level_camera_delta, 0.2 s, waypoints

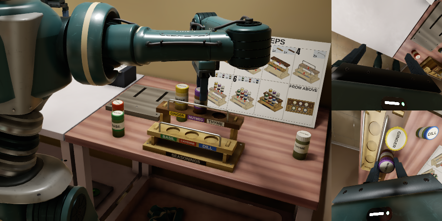R 114 451 1018, 0 100 0, -11 0 99, 39. L -397 327 1284, 0 100 0, 99 0 -16, 110. Base. Camera 1446, 1 45 89, 100 -2 0

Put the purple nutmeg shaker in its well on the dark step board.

R500501499500500500515 L500500500 B500500500
